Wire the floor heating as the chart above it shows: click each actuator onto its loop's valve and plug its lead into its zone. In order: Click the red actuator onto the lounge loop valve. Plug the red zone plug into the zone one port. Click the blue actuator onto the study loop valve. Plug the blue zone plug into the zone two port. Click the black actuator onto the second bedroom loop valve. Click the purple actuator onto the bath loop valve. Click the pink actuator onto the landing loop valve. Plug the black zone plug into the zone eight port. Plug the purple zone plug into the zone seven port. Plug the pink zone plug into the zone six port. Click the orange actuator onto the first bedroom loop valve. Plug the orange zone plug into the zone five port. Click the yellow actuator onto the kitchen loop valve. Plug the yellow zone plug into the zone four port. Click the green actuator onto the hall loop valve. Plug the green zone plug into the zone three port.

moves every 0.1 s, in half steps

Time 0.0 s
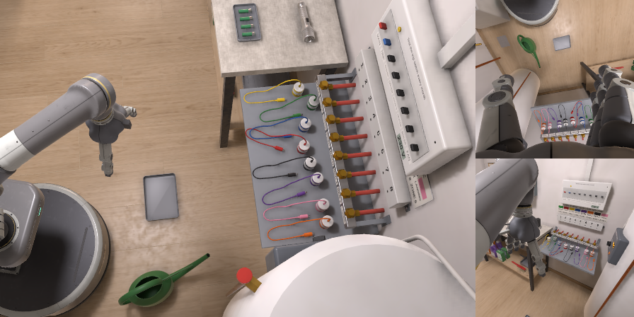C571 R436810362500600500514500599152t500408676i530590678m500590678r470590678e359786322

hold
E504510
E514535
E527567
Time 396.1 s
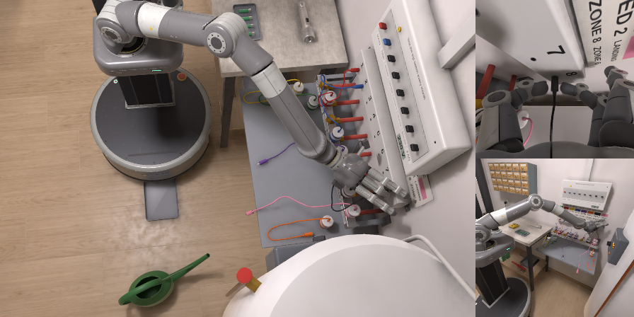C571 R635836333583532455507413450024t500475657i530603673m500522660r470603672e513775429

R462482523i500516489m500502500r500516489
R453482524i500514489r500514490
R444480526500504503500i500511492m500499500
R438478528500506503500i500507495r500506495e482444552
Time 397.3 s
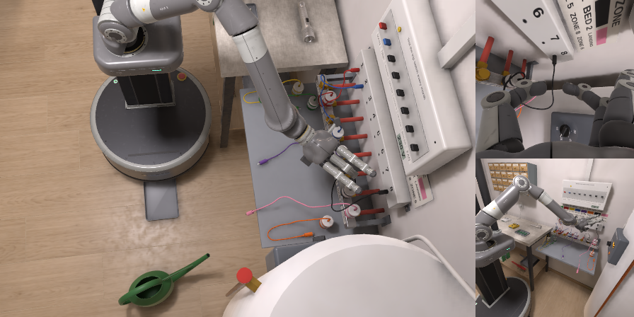C571 R609827345580534450506413451027t500474657i530620661m500524660r470622660e504752448

Ri500503497
Ri500503497
hold
Ri500506494r500503497e488490484
Re477482467
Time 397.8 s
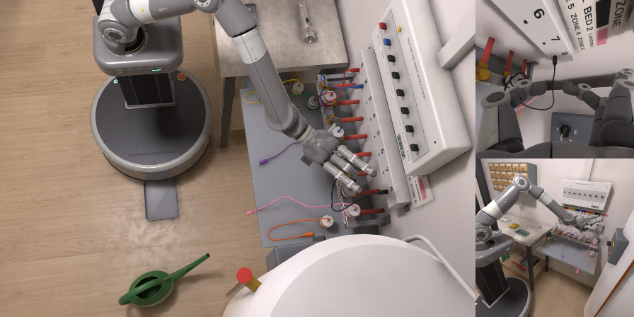C571 R610827346579534450506413451027t500474657i530618663m500524660r470621661e503751447

Re473480463
Rr500503497e473484463
Re473486463
Re473488463
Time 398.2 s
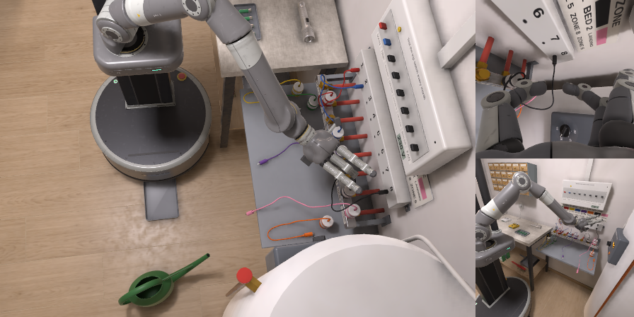C571 R610827346579534450506413451027t500474657i530619662m500524660r470619662e497748439

Rr500503497e473490463
Re474492464
Rr500503497e474494464
Rr500507494e474496464
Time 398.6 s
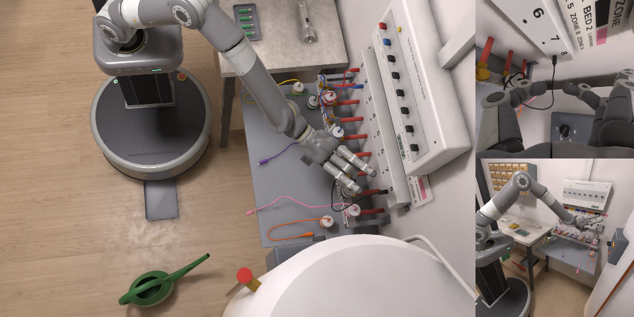C571 R609827346579534450506413451027t500474657i530619662m500524660r470617663e492746431

Re476498466
Rr500508493e476498466
Rr500503497e476500466
Re477502467
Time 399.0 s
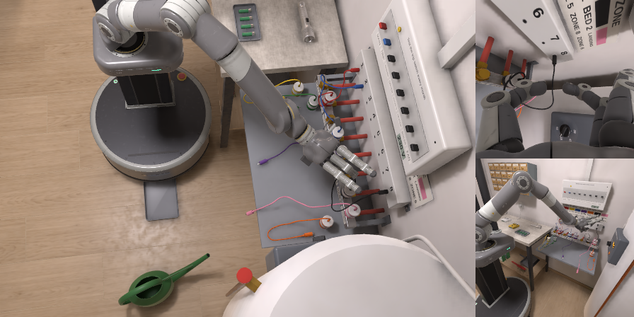C571 R609827346579534450506413451027t500474657i530619662m500524660r470625657e487746424

Re477504467
Re477504465
Re477506465
Re477508465
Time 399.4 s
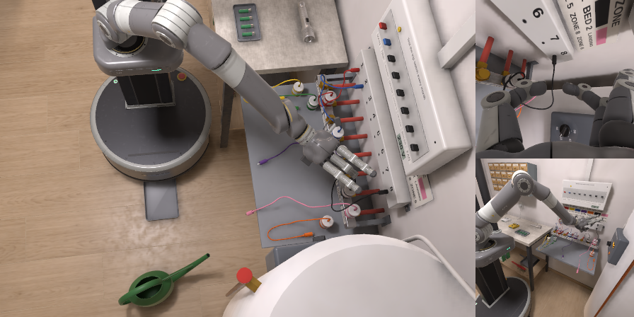C571 R609827345579534450506413451027t500474657i530619662m500524660r470625657e482747416

Re477510465
Re474510464
Re476512463
Re476516463
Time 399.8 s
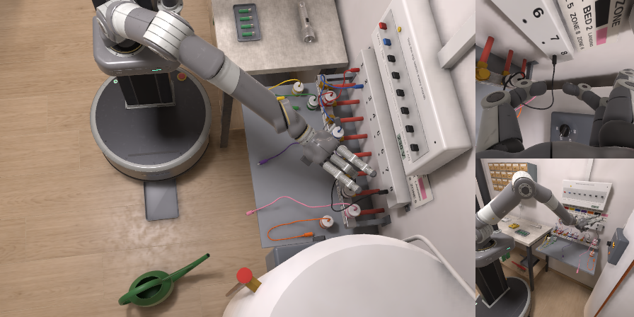C571 R609827346579534450506413451027t500474657i530619662m500524660r470625657e477749409

Re476518463
Re475520461
Re473522460
Re473526460
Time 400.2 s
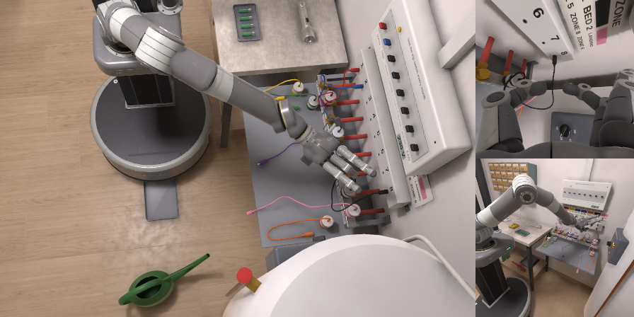C571 R609827346579535450506413451027t500474657i530619662m500524660r470625657e472753401

Re475530459
R494502505503504500500t500497501m500503500e484516477
R483506514506514501500e501488512
R468512528511528501500e517468538
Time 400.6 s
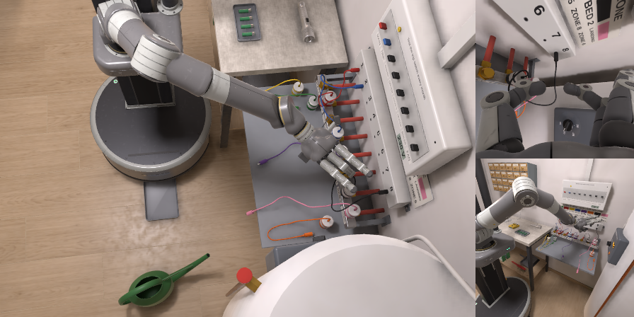C571 R607828347575537445503415447031t500472658i530619662m500526660r470625657e469755397

R453520540518542501500
R442528546523552500500t500499500
R436532548523558500500
R437532550523560500500
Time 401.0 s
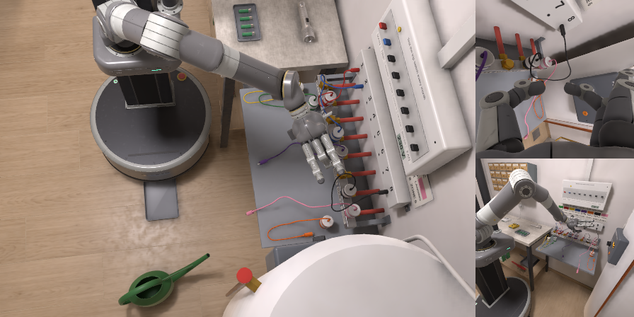C571 R593834357551547428479425437032t500471658i530619662m500527660r470625657e474748408

R438534551523560497500
R442534549523560494500
R443534547524560491500
R447534549521560488500
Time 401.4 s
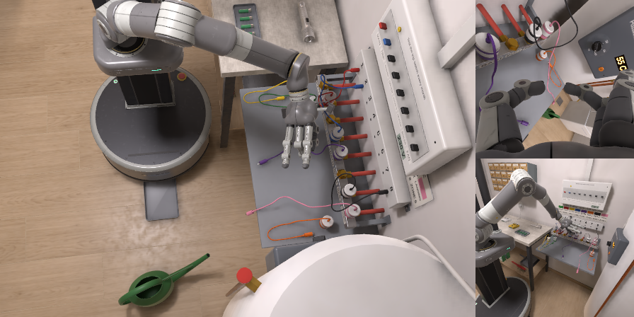C571 R580842368521558421447439441033t500471658i530619662m500527660r470625657e482747416

R449538548520560487500e537514524
R452540548519560485500e536518520
R455540546515560483500
R457542549514560482500
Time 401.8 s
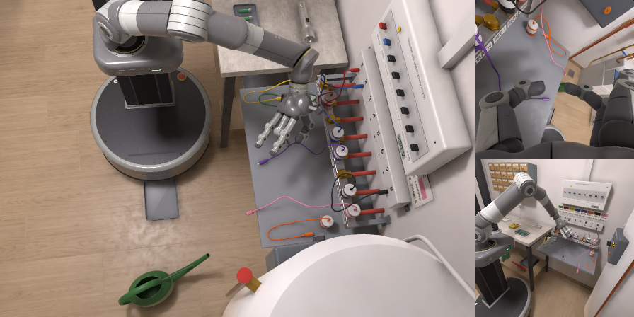C571 R569851379495568426418455464033t500471658i530619662m500527660r470625657e489750422

R460544549512560480500
R464546548510558477500
R470548549507558477500
R474548551504558476500
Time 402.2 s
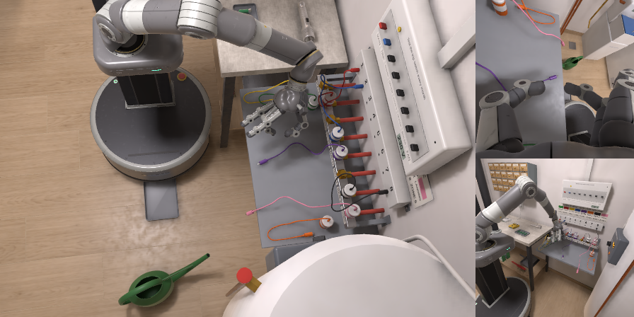C571 R561862390477575438404473502033t500471658i530619662m500527660r470625657e495752426

R478550553501558476500
R482552555500558477500
R487552554497554477500e527524512
R492546547497546480500e521526501
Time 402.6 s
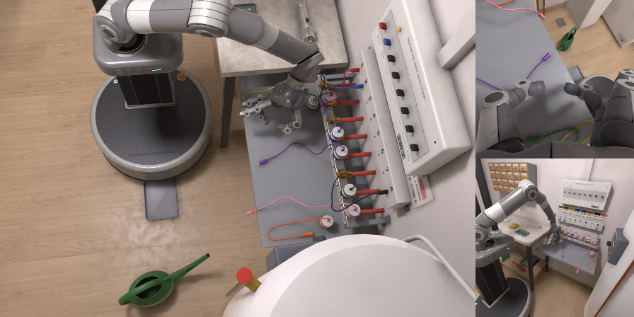C571 R557874403467579448410491543033t500471658i530619662m500527660r470625657e502757431

R493534536498536484500
R496522524498524491500
R500510510
hold
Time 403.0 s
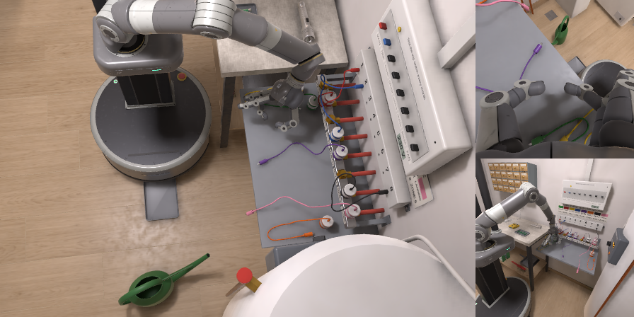C571 R557878407465580452417497556033t500471658i530619662m500527660r470625657e505760432

hold
hold
hold
R497504480502500499500
R494512457503500498500
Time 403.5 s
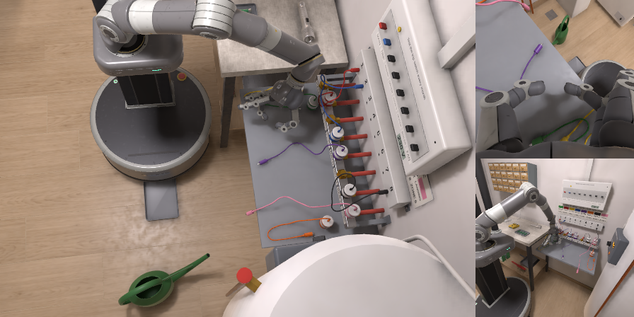C571 R557878405465581452417497555033t500471658i530619662m500527660r470625657e504760431

R492528432503500498500
R493540417
R491544418498500501500
R490542426496500501500
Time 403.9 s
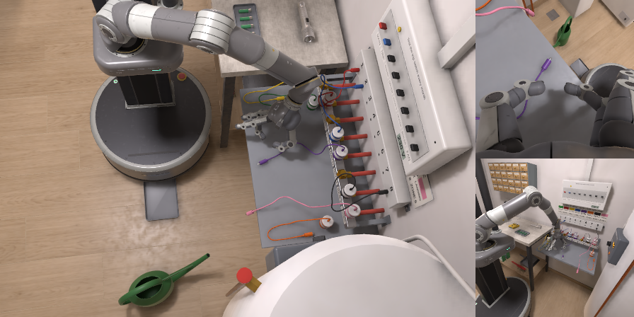C571 R555886388465581453417496556033t500471658i530619662m500527660r470625657e504766422

R491536441496500501500
R488532453494498502500
R486532466494498502500
R487530477496500501500
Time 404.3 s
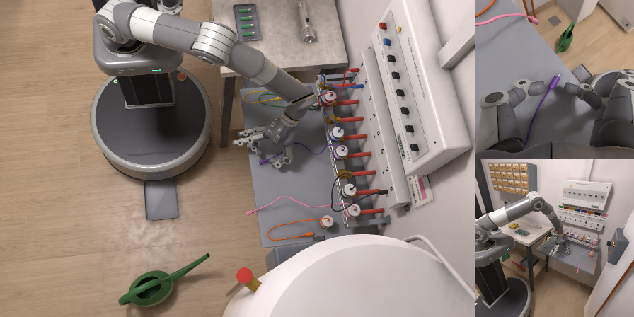C571 R552894377463579450417496556033t500471658i530619662m500527660r470625657e505772418

R492526486497500502500
R496522495
R498514501
hold
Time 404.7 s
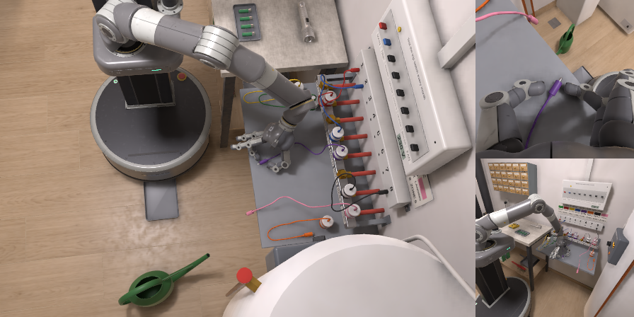C571 R551898375463577449417497556032t500472657i530619662m500527660r470625657e507775418

hold
R501506504t500504501m500495500
hold
Rt500504501m500495500
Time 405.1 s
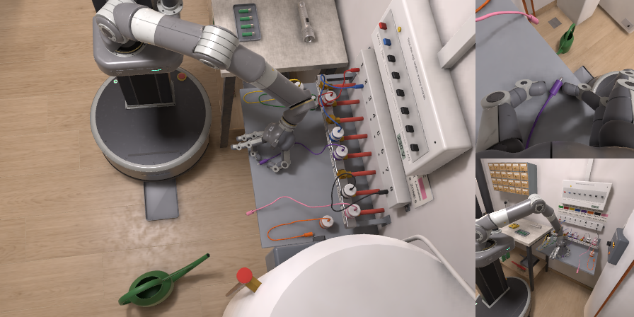C571 R551898375463578449417497556027t500473657i530619662m500524660r470625657e507775418

Rt500503501m500495500
Rm500495500
R498508504t500498501m500495500
Rm500495500
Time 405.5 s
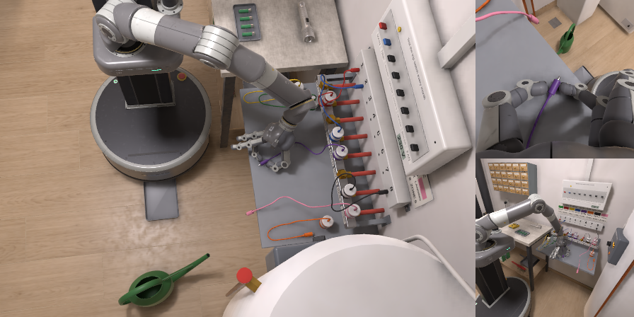C571 R552898375463578449417497556019t500475657i530619662m500517660r470625657e507775418

Rm500495500
R498508504m500495500
Rm500495500
Rm500495500
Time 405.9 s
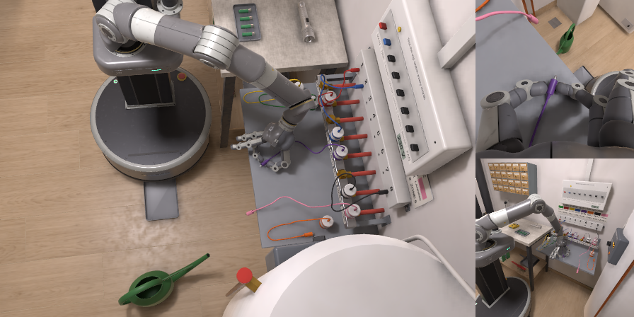C571 R551898375463578449417497556014t500475656i530619662m500512660r470625657e507775418

R498504504m500495500
R497494502500498500500t500502501m500498499e493492495
R493482501496496498500t500504500i500504497m500497497r500496503e489480499
R485482494487490493500t500508498i500499501m500494496r500493506
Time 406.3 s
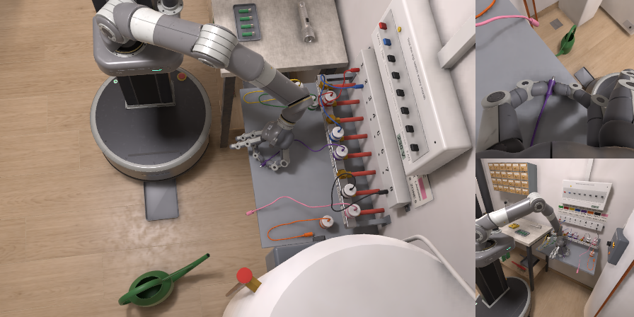C571 R551896376464577447416499555010t500475657i530619662m500508659r470624658e505773418

R475492491481486489500t500506499i500495504m500495498r500492506
R471498489479482486500t500504501i500504496m500500502r500503497
R469498486476480483500t500505501r500506495
R466498486477482480500t500505501
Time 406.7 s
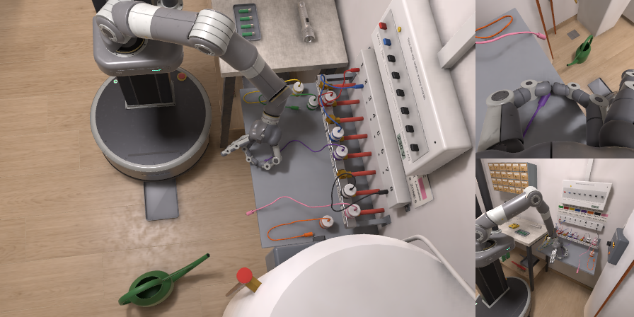C571 R544895372483569430410519540000t500482658i530623659m500506659r470623658e503765423

R467500488478482479500t500506500
R479502493486488488500t500506500
Rt500505500
Rt500505500
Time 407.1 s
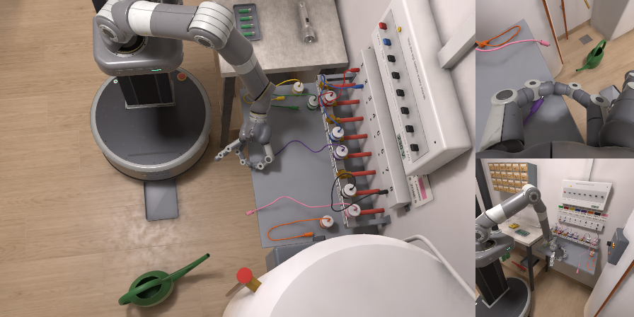C571 R541895371493564423410528532000t500488658i530624657m500508660r470625657e503762426

R500500500500500500500t500501499i500499501m500497499r500499501
Rt500501498i500495505m500496498r500494505
Ri500493506r500493506
Ri500493506m500496498r500492506
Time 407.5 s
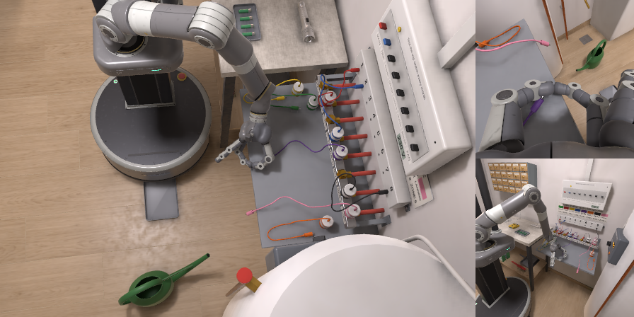C571 R541895371493564423410529532000t500487658i530619662m500507660r470619661e503762426

Rr500493506
Rt500502499i500496503r500493505
hold
Rr500498501
Rt500497500i500502499m500503500r500504498
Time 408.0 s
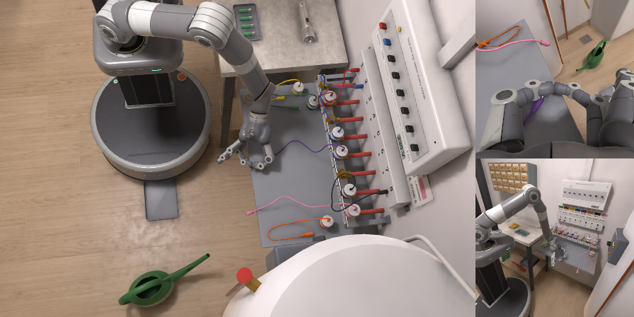C571 R541895371493564423410528532000t500487658i530615665m500507660r470612667e503762426

Rt500490500i500507495m500512500r500509493
Rt500485501i500509492m500518500r500511491
Rm500516500
Ri500505496m500509500r500506495
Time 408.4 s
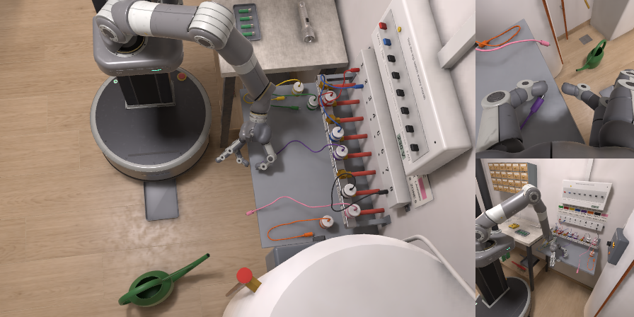C571 R541895371493564423410528532026t500474659i530620661m500524660r470623658e503762426

Rt500497499
Rr500501499
Ri500504496
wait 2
Ri500504496
R500498500
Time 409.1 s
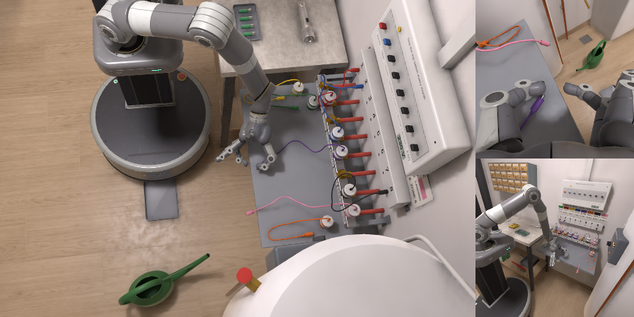C571 R541895371493564423410528532030t500472657i530622660m500525660r470625657e503762426

R501488502501502502500
R505478503504504505500
R515482506509508508500
R523492507514512512500
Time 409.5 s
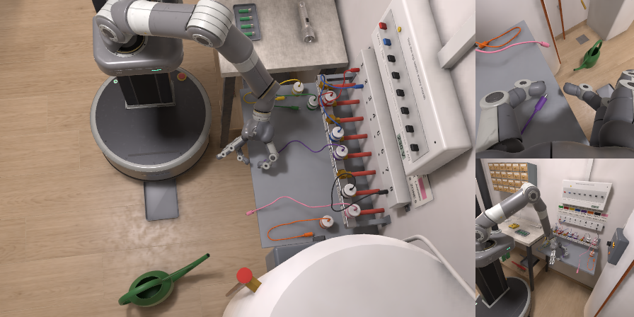C571 R542892372488566426410524536030t500472657i530622660m500525660r470625657e502760426

R530498509518516516500
R533500512519518518500
R533500512520518515500
R529500511520516512500
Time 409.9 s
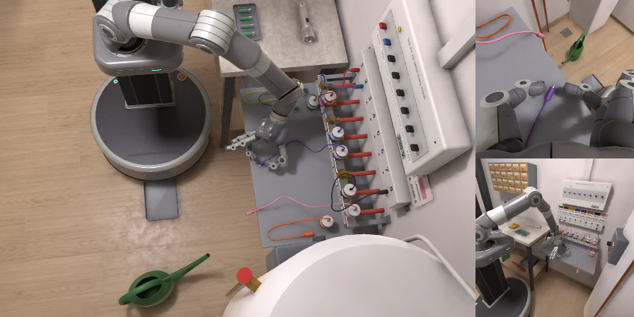C571 R549892374471573439413507549030t500472657i530622660m500526660r470625657e504766423

R520506510515512509500
R512514506509508505500
R507520502505504503500
R502520499
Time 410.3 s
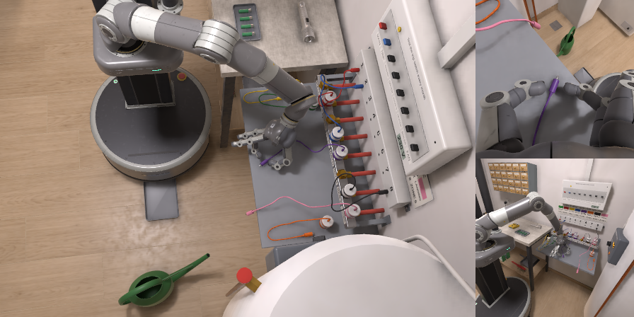C571 R552894376463576447417498555030t500472657i530622660m500526660r470625657e507773420

R500522500
R500520500
R500512500
hold
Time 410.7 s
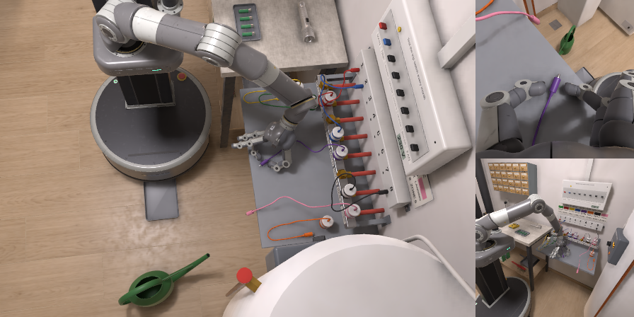C571 R552898376463576447417498556029t500473657i530622660m500526660r470625657e508776420

R498504501t500499501
Rt500499502
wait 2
Rt500504501i500503497m500495500
R498506501
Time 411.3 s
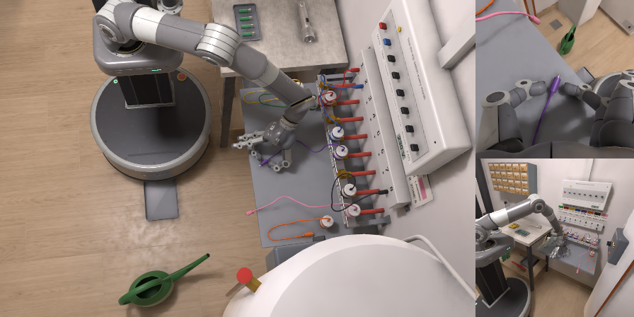C571 R553898376463577447417499555026t500474657i530621660m500523660r470625657e508775420

Rm500495500
Rt500503501m500495500
Rm500495500
Rt500503501m500495500
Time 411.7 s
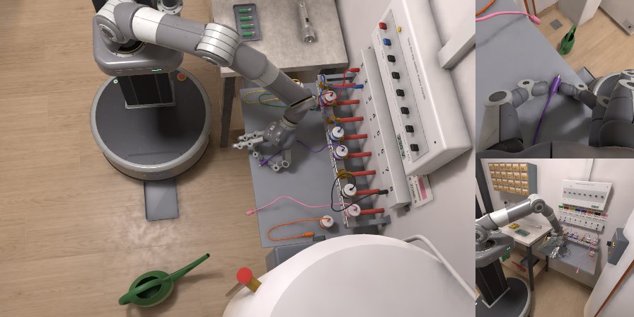C571 R553898376463577447417499556017t500477657i530621661m500517660r470625657e508775420

Rt500503501m500495500
Rt500503501m500495500
Rt500503501m500495500
Rt500499500m500499499
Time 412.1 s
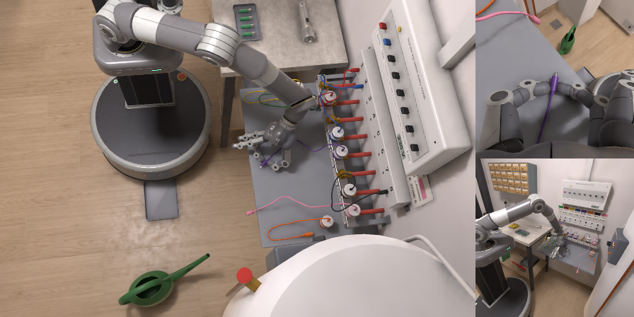C571 R553898376463577447417499555010t500480657i530621661m500513661r470625657e508775420

R496494501500500500500t500506497i500502498m500489493r500496503
R492482499496498498500t500513493i500498501m500478485r500493506
R485480494489490493500t500515491i500495504m500477484r500492506
R475490491484486490500t500512493i500493506m500483489r500492506
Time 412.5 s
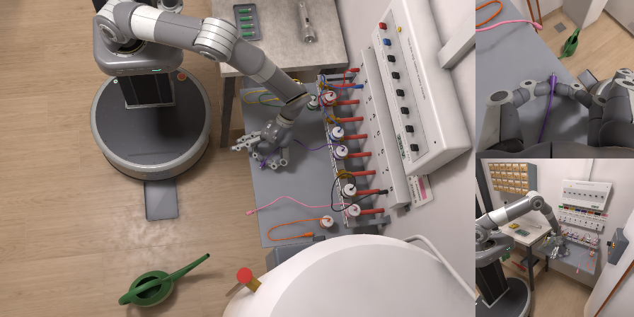C571 R550895375469575441414505551007t500480657i530614666m500510658r470617662e506771421

R467498488479482486500t500511495i500493505m500485493r500492506
R466500486476480483500m500486493r500492505
R463500486478480482500t500512493i500496502m500483490r500492505
R464500487480482480500t500514492i500497502m500479487r500492505
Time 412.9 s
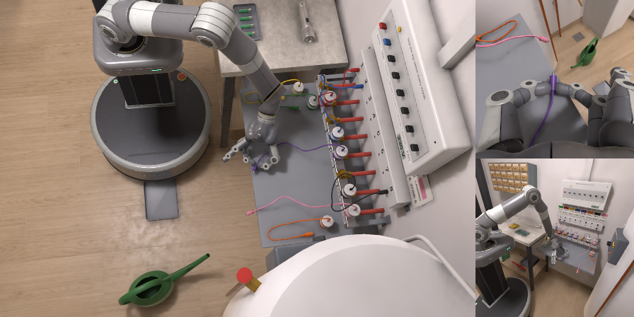C571 R543895371488566426410524536006t500481658i530607671m500511660r470608669e504763427

R469504489484484482500t500516490i500496502m500477484r500492504
R478506492487488487500t500517489i500495503m500474481r500492504
R492514493492494493500t500519487i500497502m500472478r500493504
R502520496t500518488i500496502m500473480
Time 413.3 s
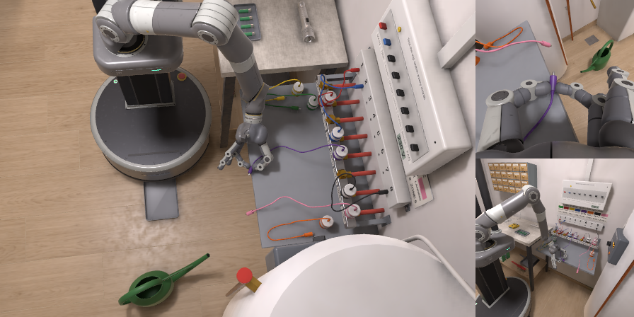C571 R540897370499561420410534527006t500481658i530603673m500511660r470599674e505762430

R503514498t500515491i500496502m500478485r500494503
R501506502500500500500t500512493i500496502m500483490r500492504
Ri500497501m500482489r500494503
Rt500514491m500480487r500498501
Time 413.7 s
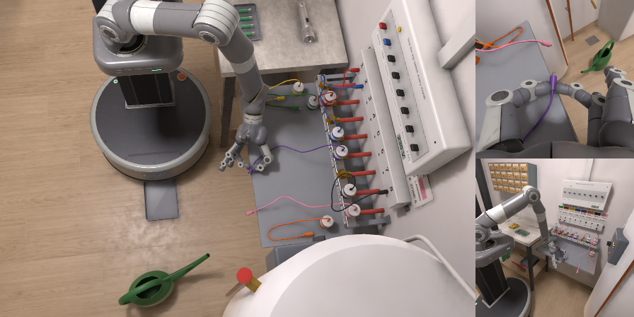C571 R540897369499560420410534527006t500481658i530598675m500511660r470592678e506763430

Rt500516490m500477485r500501499
Rt500518488i500498501m500474482r500502499
R502508499t500514491m500479486
R502510499t500505497i500499500m500492496r500500501
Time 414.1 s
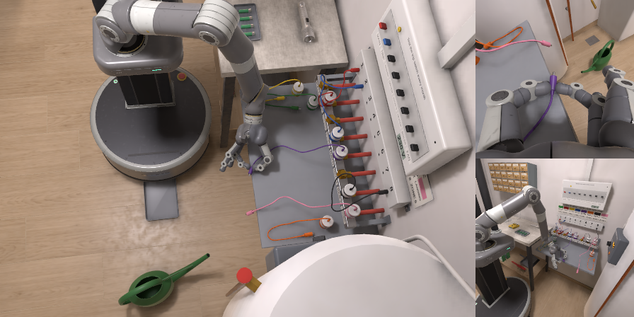C571 R540898369499560420410534527006t500481658i530596676m500511660r470593677e506763430

R502514496t500499500i500501499m500501500r500498501
Rt500498500m500502500r500498501
R500514497t500498500m500503500
R499510498t500499500
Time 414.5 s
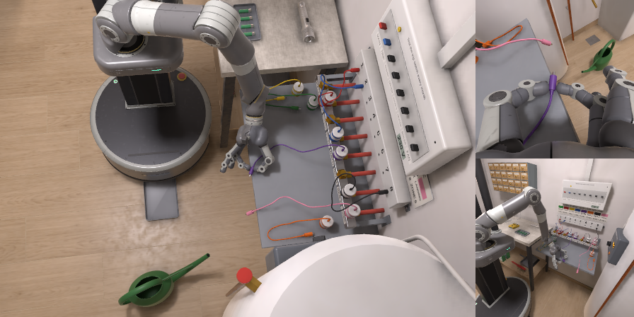C571 R541899369499560420410534527012t500478657i530597675m500513659r470592678e507765429

hold
hold
Rt500502501i500528482m500496501r500533479
hold
